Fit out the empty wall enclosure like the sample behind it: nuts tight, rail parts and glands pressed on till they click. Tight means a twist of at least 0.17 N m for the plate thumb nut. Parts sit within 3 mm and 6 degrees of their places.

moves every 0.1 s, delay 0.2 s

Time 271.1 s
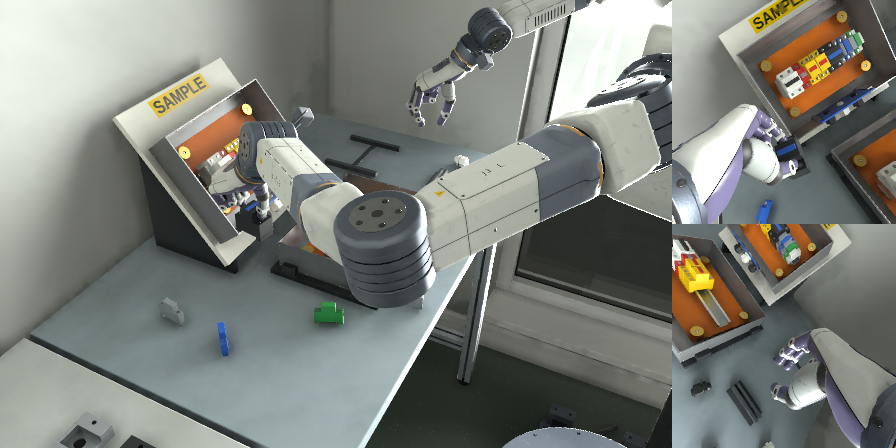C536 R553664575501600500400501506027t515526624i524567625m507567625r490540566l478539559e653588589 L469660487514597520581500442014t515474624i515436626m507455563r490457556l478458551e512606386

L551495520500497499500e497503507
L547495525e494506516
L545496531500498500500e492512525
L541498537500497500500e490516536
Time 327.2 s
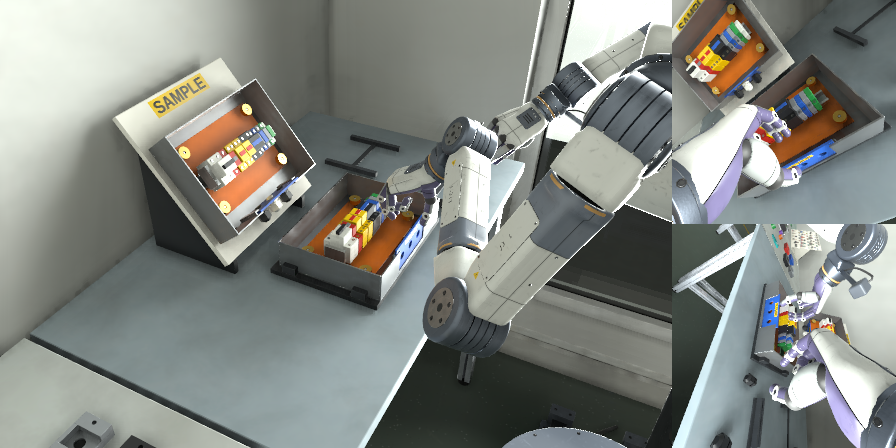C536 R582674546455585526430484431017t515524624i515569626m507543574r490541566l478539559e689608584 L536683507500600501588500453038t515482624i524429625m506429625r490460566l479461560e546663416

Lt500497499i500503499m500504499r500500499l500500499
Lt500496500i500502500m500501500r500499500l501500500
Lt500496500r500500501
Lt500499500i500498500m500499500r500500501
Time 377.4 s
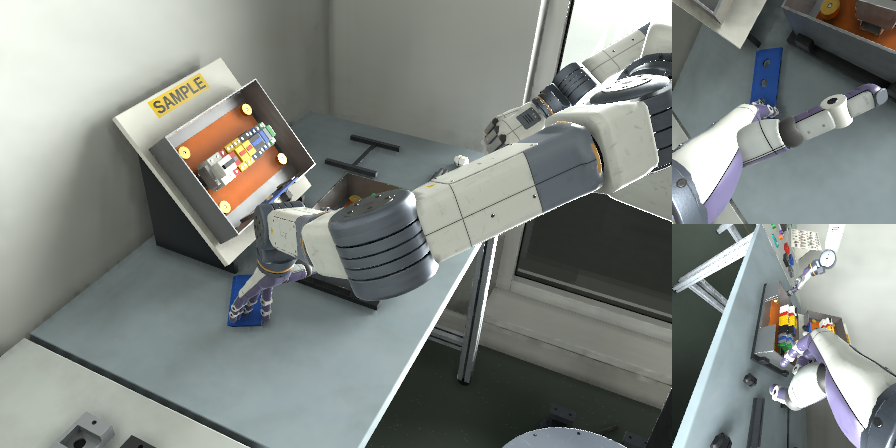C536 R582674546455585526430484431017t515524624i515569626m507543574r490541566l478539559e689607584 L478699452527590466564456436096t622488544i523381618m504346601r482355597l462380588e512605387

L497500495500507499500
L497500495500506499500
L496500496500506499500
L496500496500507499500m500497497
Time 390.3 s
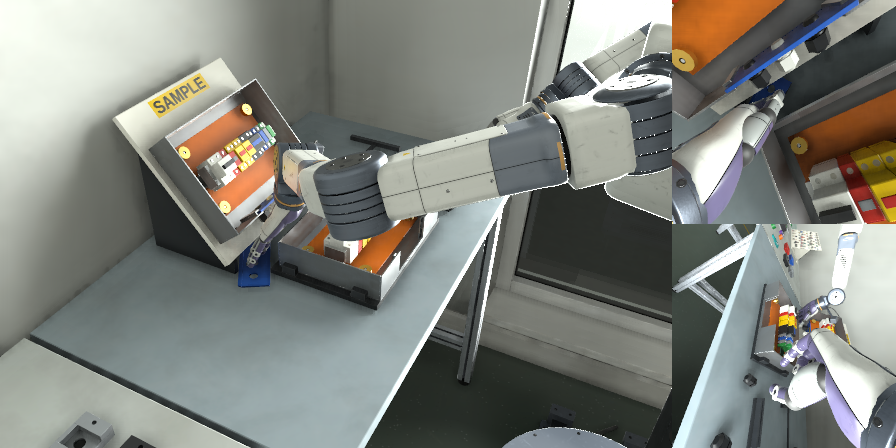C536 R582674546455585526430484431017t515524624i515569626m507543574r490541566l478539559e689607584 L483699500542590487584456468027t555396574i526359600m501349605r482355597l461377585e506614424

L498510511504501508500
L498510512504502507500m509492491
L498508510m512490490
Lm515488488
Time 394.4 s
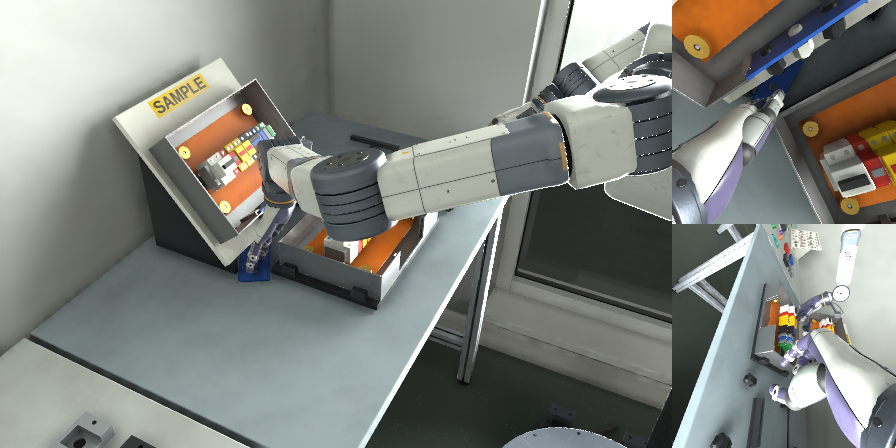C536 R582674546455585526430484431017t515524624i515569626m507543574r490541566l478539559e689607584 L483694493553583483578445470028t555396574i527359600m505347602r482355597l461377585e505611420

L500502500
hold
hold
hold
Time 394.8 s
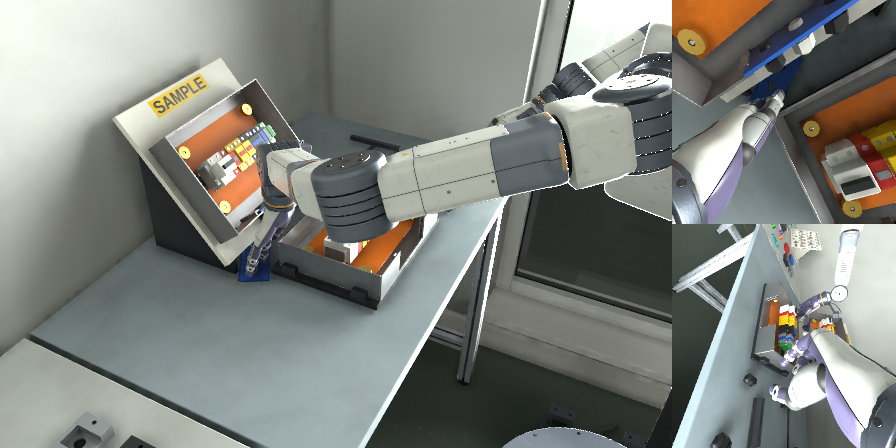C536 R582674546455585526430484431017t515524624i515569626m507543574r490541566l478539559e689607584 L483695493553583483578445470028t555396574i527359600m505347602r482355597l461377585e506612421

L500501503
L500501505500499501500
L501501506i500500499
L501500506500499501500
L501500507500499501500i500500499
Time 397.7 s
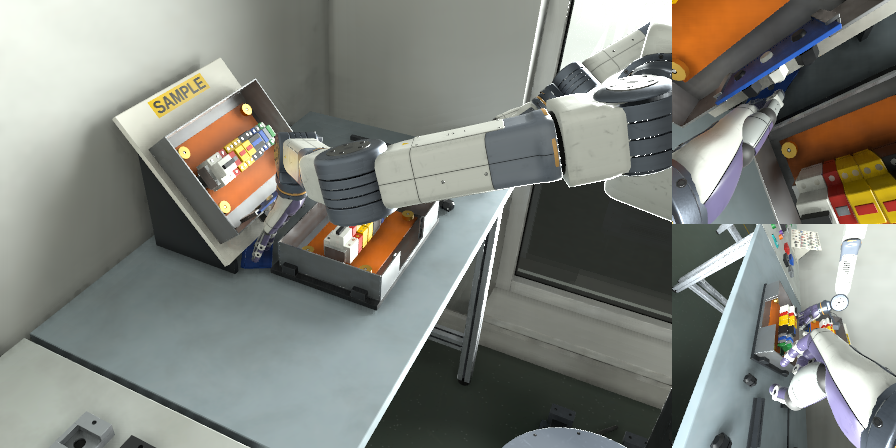C536 R582674546455585526430484431017t515524624i515569626m507543574r490541566l478539559e689607584 L485697504548587485582450473028t555396574i526360601m505346601r482355597l461377585e506613430

L503499498m499501501
L502499498500500499500
L501500497
L499500497500500499500m500501501
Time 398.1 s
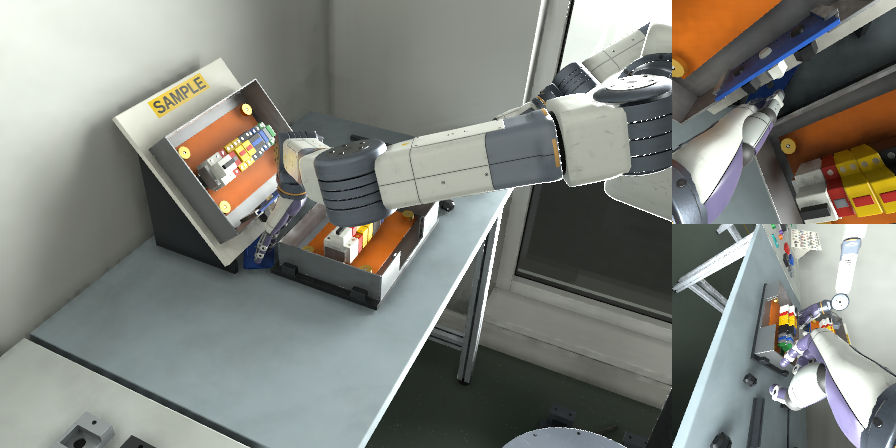C536 R582674546455585526430484431017t515524624i515569626m507543574r490541566l478539559e689607584 L486697503549586484581448474028t555396574i526360601m505346601r482355597l461377585e506613430

L499500496
L498501496
L498501496
L498500496m499501502
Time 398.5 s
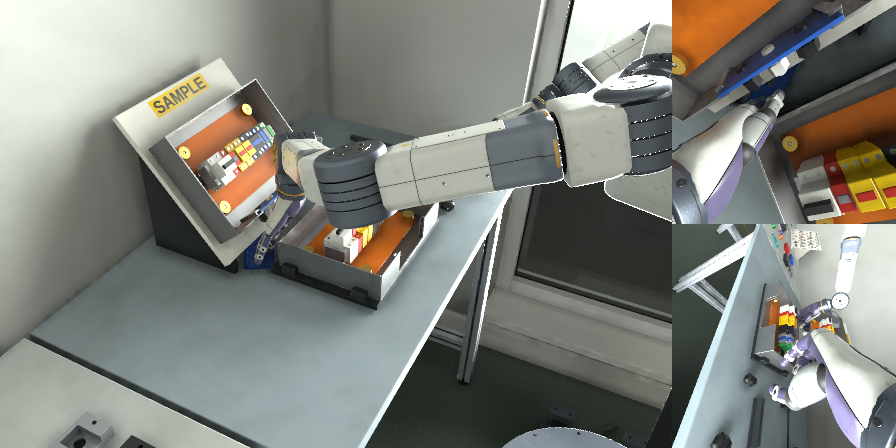C536 R582674546455585526430484431017t515524624i515569626m507543574r490541566l478539559e689607584 L486696502550585484581448473028t555396574i526360601m505346601r482355597l461377585e506613429

hold
Lm498502502
Lm498500500
hold
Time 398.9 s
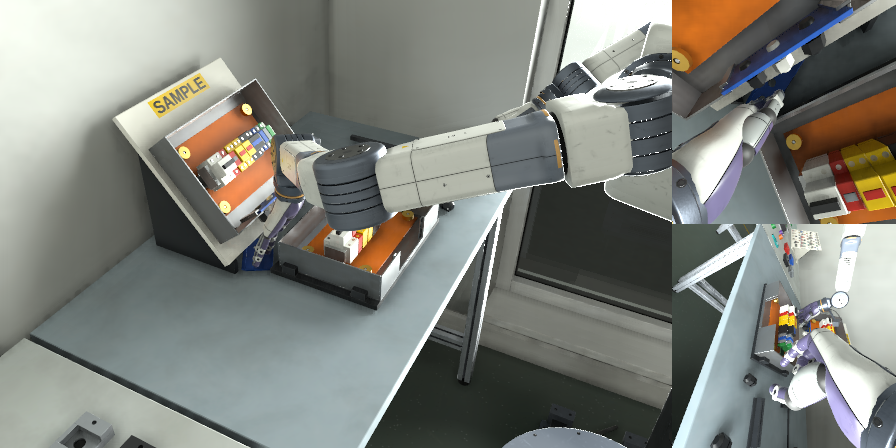C536 R582674546455585526430484431017t515524624i515569626m507543574r490541566l478539559e689607584 L486696501550585484581448473028t555396574i526360601m505346602r482355597l461377585e506613427

Lm498501501
L500500501m499502502
L499500502
L498500503
L498500503
L499500504
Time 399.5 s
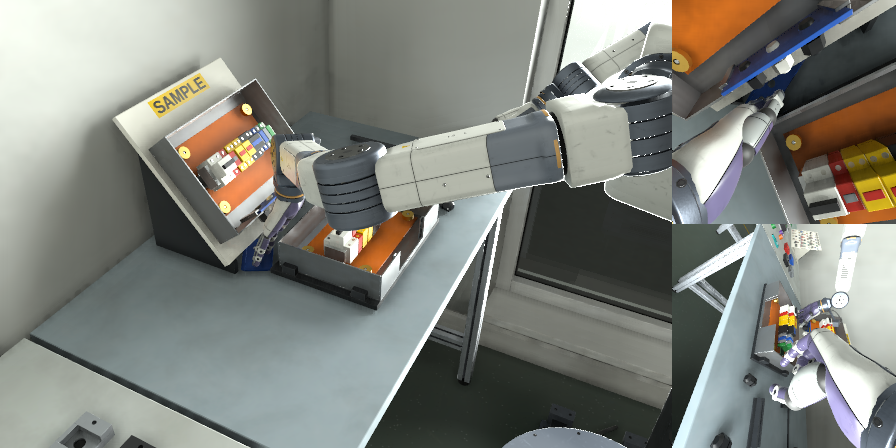C536 R582674546455585526430484431017t515524624i515569626m507543574r490541566l478539559e689607584 L485696501550585484581448473028t555396574i526359601m503346602r482355597l461377585e506613428

L500500505m501500500
L501500505500500501500
L501501505m501499499
L501501505
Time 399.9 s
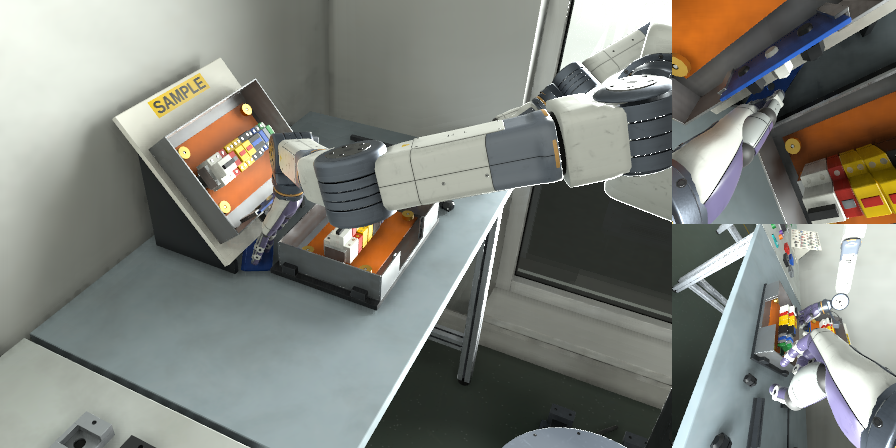C536 R582674546455585526430484431017t515524624i515569626m507543574r490541566l478539559e689607584 L485696503550585484581447474028t555396574i526359601m503347603r482355597l461377585e506613430

L500501505501500501500
L501500505m501500500
L503500504500500500500
L503500504
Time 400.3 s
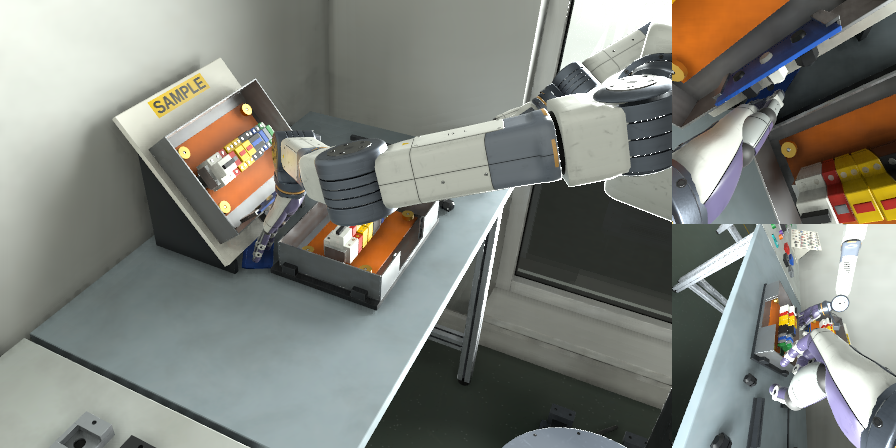C536 R582674546455585526430484431017t515524624i515569626m507543574r490541566l478539559e689607584 L485697505549586484582449474028t555396574i526359601m504346602r482355597l461377585e506613431

L503500504m501500500
L503500503
L504500500500500499500
L504501499
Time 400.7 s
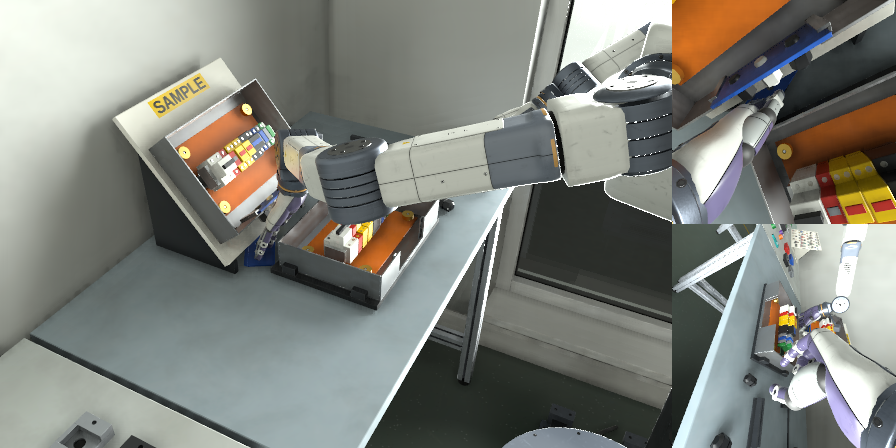C536 R582674546455585526430484431017t515524624i515569626m507543574r490541566l478539559e689607584 L486697506549586484582449474028t555396574i526359601m504346602r482355597l461377585e507614433

L503501498499500499500m501500500
L503500498
L503500498500500498500
L503500498500500498500
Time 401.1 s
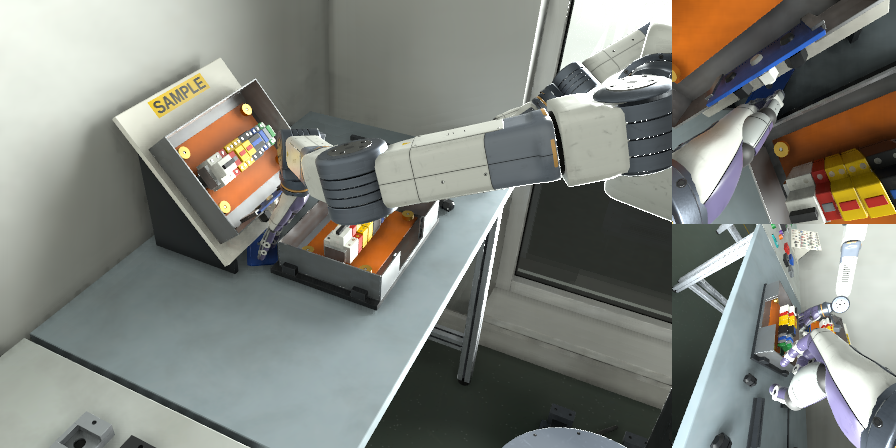C536 R582674546455585526430484431017t515524624i515569626m507543574r490541566l478539559e689607584 L488697506550585484581448474029t555396574i526359601m505345601r482355597l461377585e507614432

L502500498
L501500496m499503503
L500500495m499504504
L499500495499500499500m499505505
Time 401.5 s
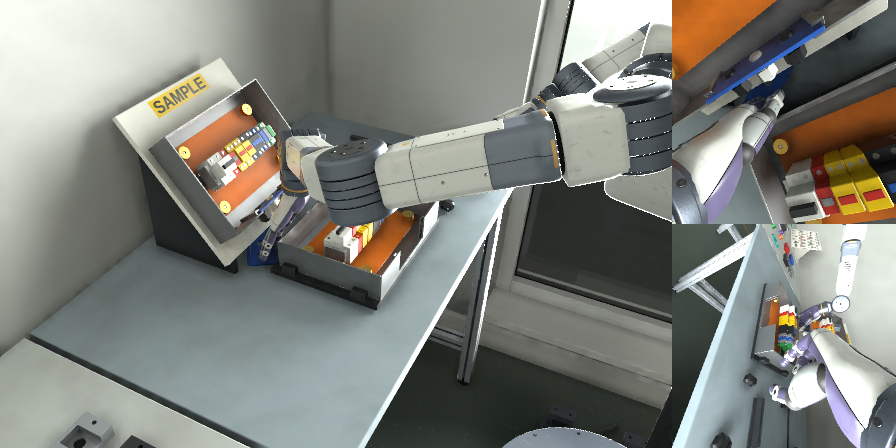C536 R582674546455585526430484431017t515524624i515569626m507543574r490541566l478539559e689607584 L489697506551585484580447474030t555396574i526359600m505343598r482355597l461377585e506614431

L498501495
L498501496
Lm497504504
Lm496504505
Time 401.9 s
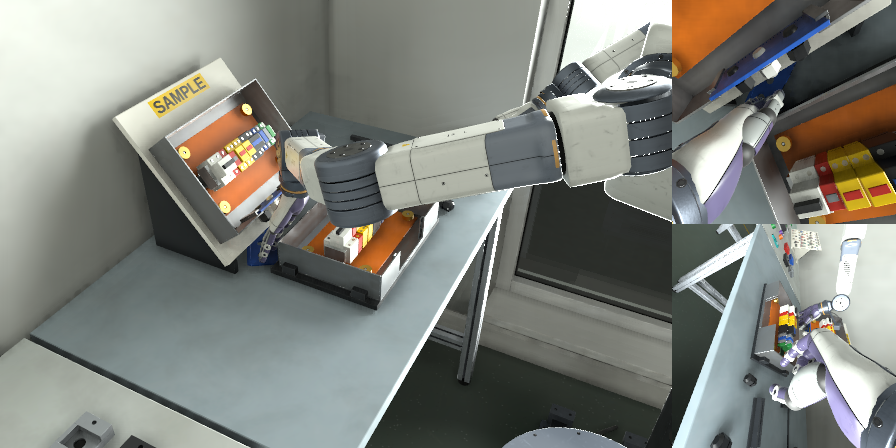C536 R582674546455585526430484431017t515524624i515569626m507543574r490541566l478539559e689607584 L488696504551584483580446474029t555396574i526359600m507345600r482355597l461377585e506614430

hold
Lm495504505
L499502500
L498502501500499500500m495505506
L498502501
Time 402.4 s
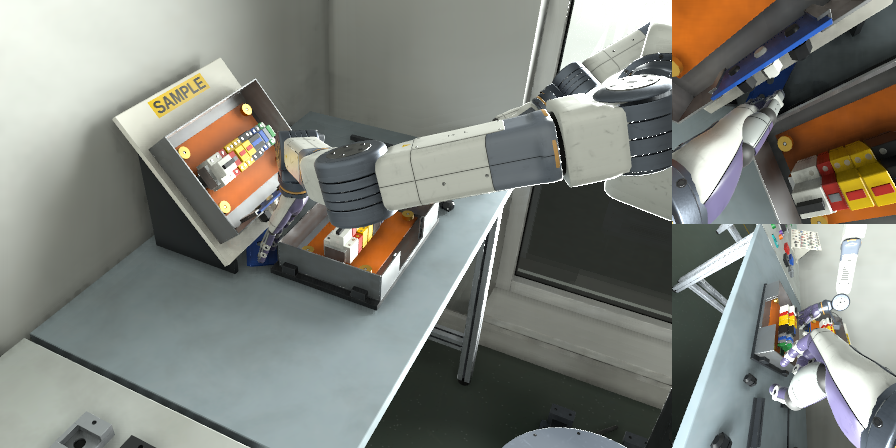C536 R582674546455585526430484431017t515524624i515569626m507543574r490541566l478539559e689607584 L488696504551585483580447473029t555396574i526359600m506346600r482355597l461377585e506614430

L498502500500499500500m496504504
L499503499
L499503496m497502502
L500502494
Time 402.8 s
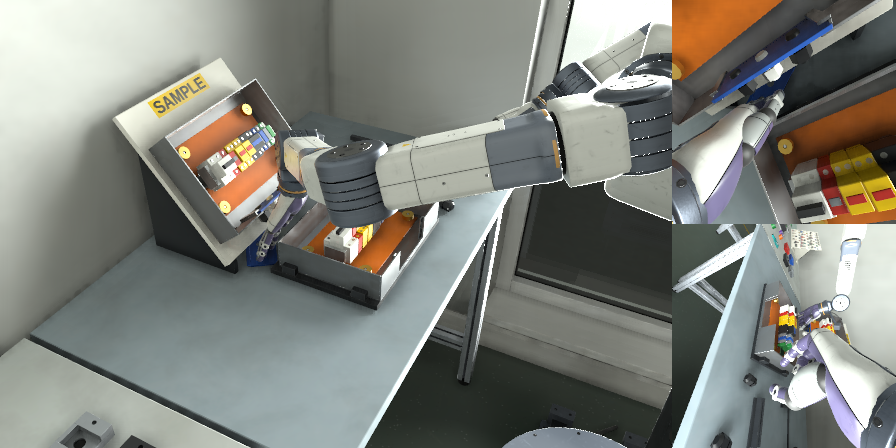C536 R582674546455585526430484431017t515524624i515569626m507543574r490541566l478539559e689607584 L487696505549585484581448473027t555396574i526359600m504349604r482355597l461377585e506614430

L500502494
L499502495m498502502
L498502495i500500499
L498502494m498502502
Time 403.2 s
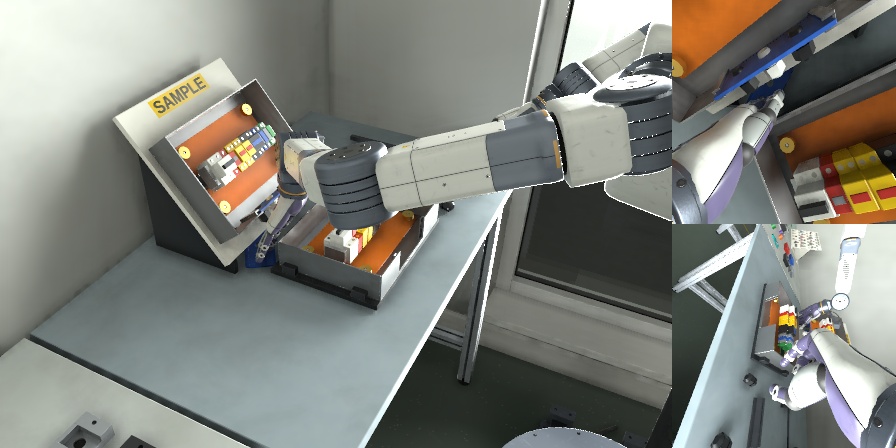C536 R582674546455585526430484431017t515524624i515569626m507543574r490541566l478539559e689607584 L487696503549586484581448473028t555396574i526359600m503347603r482355597l461377585e506614429

L498502494i500500499
L498502494i501496495
L498502494
L498502494
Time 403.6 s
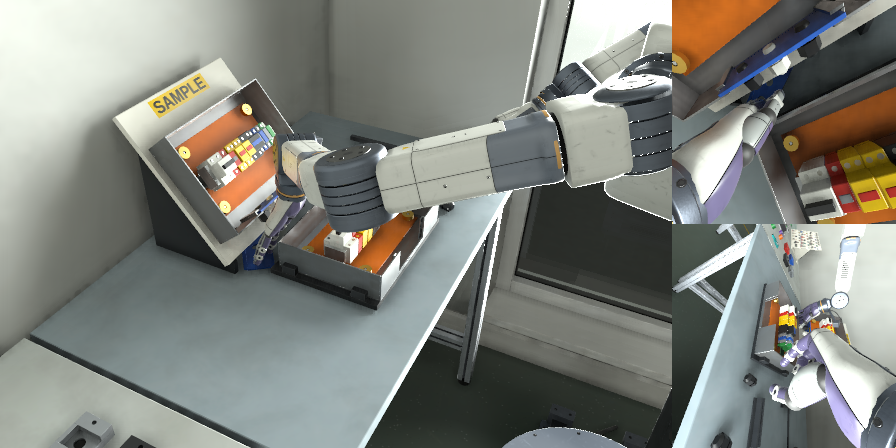C536 R582674546455585526430484431017t515524624i515569626m507543574r490541566l478539559e689607584 L486697502549586484581448473027t555396574i526362603m504347602r482355597l461377585e506613428

L498502494i500496495m498502502
hold
Lm498502503
hold
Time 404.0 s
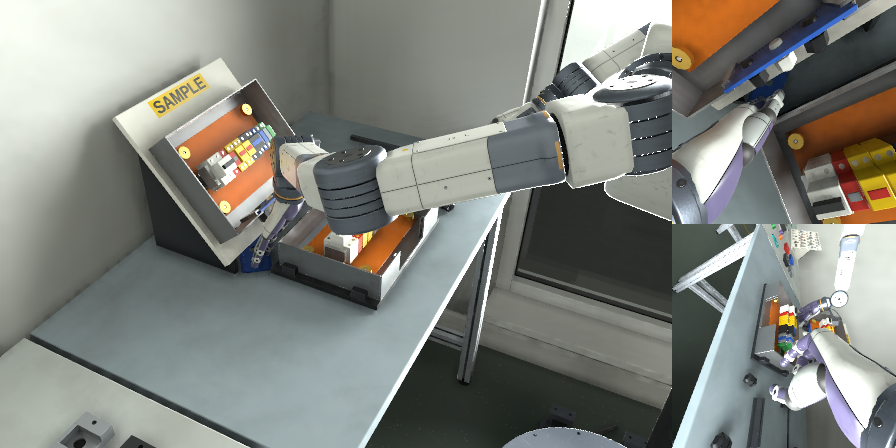C536 R582674546455585526430484431017t515524624i515569626m507543574r490541566l478539559e689607584 L485697500549586484581448473028t555396574i526360601m504347602r482355597l461377585e506613426

hold
L499501499m498502502
L498501500499500500500m498502502
L497501500m498501501
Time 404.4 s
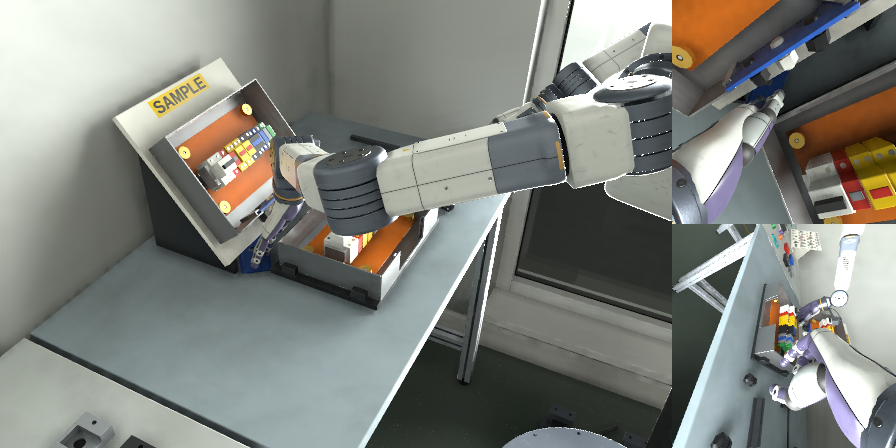C536 R582674546455585526430484431017t515524624i515569626m507543574r490541566l478539559e689607584 L485697500549586484581448473028t555396574i526359601m504346602r482355597l461377585e506613426

L497501501500499500500m498501501
L497501501501500501500
L498502501501501502500
L498502500501501503500m501500500
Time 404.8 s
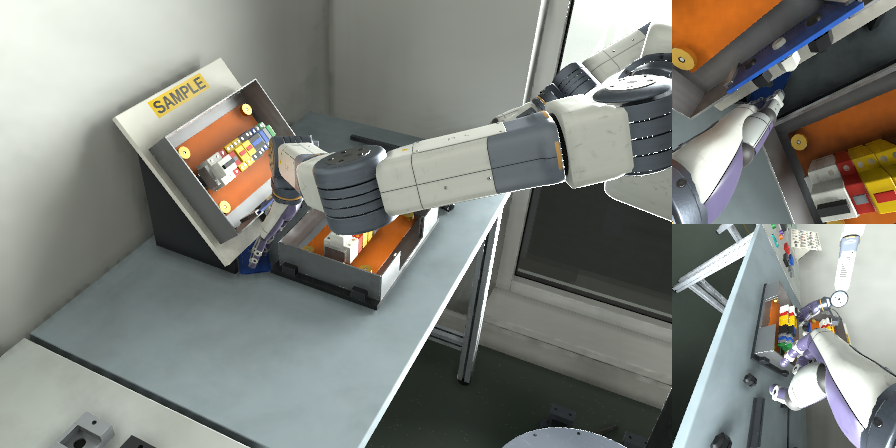C536 R582674546455585526430484431017t515524624i515569626m507543574r490541566l478539559e689608584 L484697500549586484582449473028t555396574i526359601m503347603r482355597l461377585e506613426

L499503500501501503500m502499499e499497499
L498503499501501504500
L498503499501501504500m501499499
L498503500502502504500
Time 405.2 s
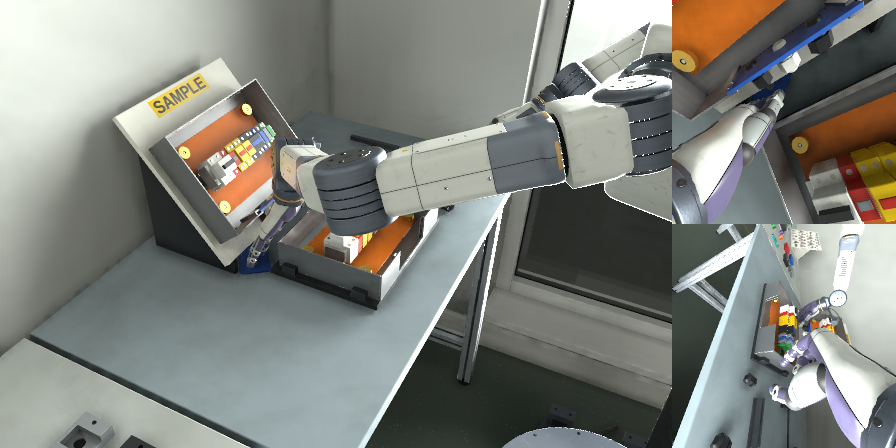C536 R582674546455585526430484431017t515524624i515569626m507543574r490541566l478539559e689607584 L483698500545588485583452471028t555396574i526359600m504348603r482355597l461377585e506613426

L497503500502501503500m499498498
L497503500502500503500m499498497
L497503500502500503500
L498503500502500503500
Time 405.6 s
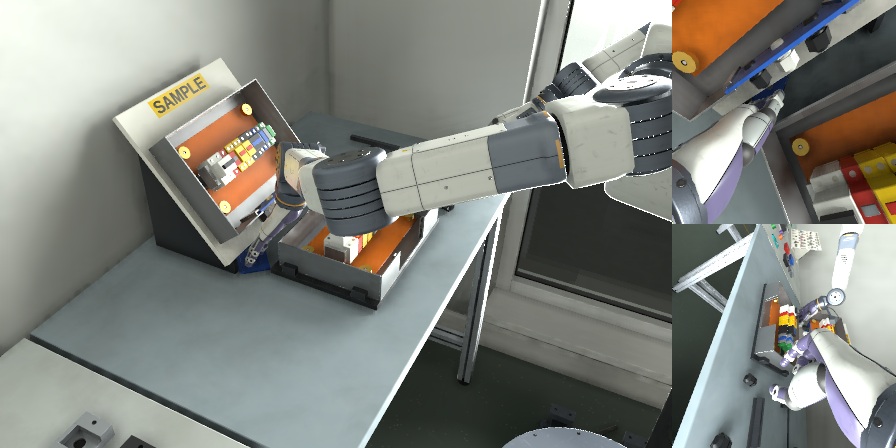C536 R582674546455585526430484431017t515524624i515569626m507543574r490541566l478539559e689607584 L482699500540591486585458468028t555396574i526359600m505348604r482355597l461377585e506613425

L498503500503500503500
L498503500503500503500
L498502500502500503500
L498502501501500503500
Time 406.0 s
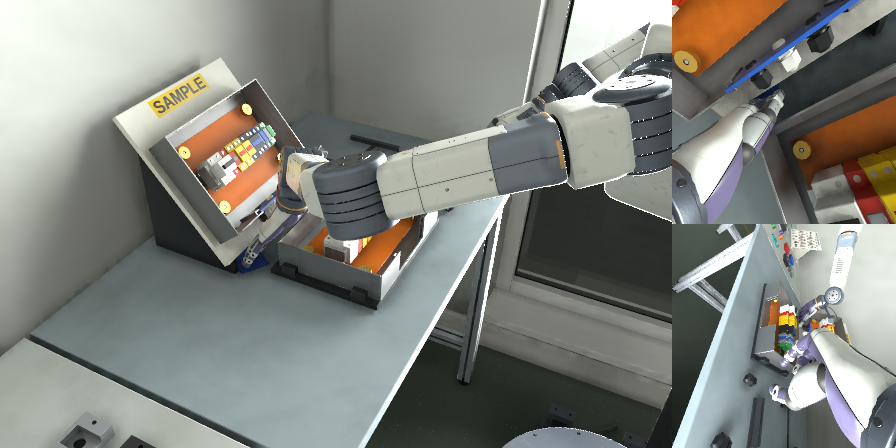C536 R582674546455585526430484431017t515524624i515569626m507543574r490541566l478539559e689607584 L481701500536593489587463466028t555396574i526359600m505347602r482355597l461377585e506614422

L498501501
Lm498498498
hold
Lm499497497
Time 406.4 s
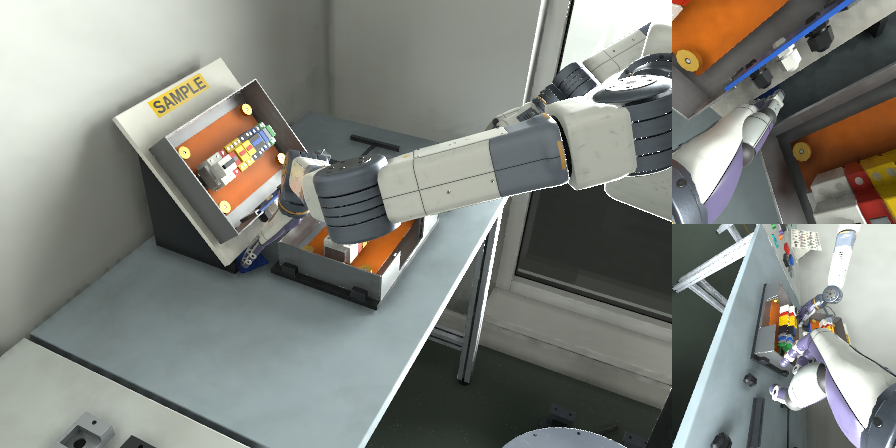C536 R582674546455585526430484431017t515524624i515569626m507543574r490541566l478539559e689607584 L481701500533594491588466466027t555396574i526359600m505348603r482355597l461377585e506614422

Lm499497497
Lm499497497
Lm499497496
L501500500500499500500m499500499
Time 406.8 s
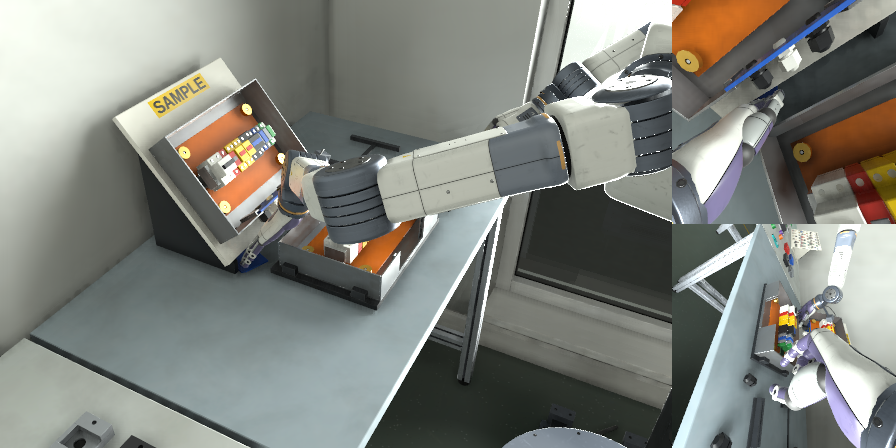C536 R582674546455585526430484431017t515524624i515569626m507543574r490541566l478539559e689608584 L480701500533594491588466466029t555396574i526359600m504345601r482355597l461377585e506614422

L503501500m500501500
L504502499500498500500m501501500
L504502499500497500500
L504501500500496499500
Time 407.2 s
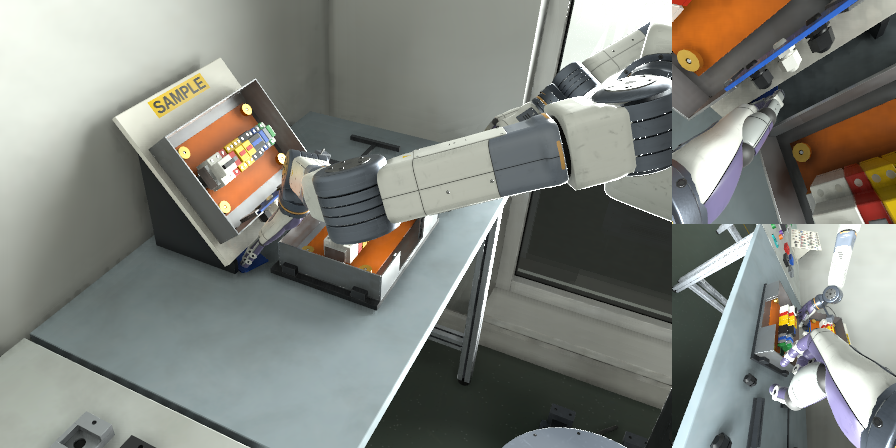C536 R582674546455585526430484431017t515524624i515569626m507543574r490541566l478539559e689607584 L481702500533594491588466467028t555396574i526359600m504347603r482355597l461377585e506614422

L503500501499496498500m500498497
L503499502499495497500m500498496
L502498503499494497500
L502498503499495497500i500501500m500498496
